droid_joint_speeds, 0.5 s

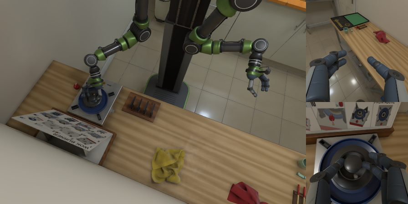R joints 36 -3 93 48 -79 38, 523 -410 114, 64 -20 -74, -14 -98 14, 47, tips 0 -37 147, 12 36 147, -12 17 144. L joints 94 -26 137 65 -98 43, 240 517 309, 53 63 -57, 76 -65 0, 50, tips 0 34 145, 12 -33 147, -12 -33 147. Torso joints 814. Base. Camera 866 75 1190, -38 -9 -92, -33 94 4

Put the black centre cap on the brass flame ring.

[0.07, 0.02, 0.08, 0.00, -0.11, 0.02, 0.65, 0.000, 0.000, 0.000, 0.000, -0.002, 0.000, 0.000, 0.000, 0.000, 0.00, 0.00, 0.00, 0.00, 0.00, 0.00, 0.61, 0.000, 0.000, 0.000, 0.000, 0.000, 0.000, 0.000, 0.000, 0.000, 0.000, 0.000, 0.000, 0.000]
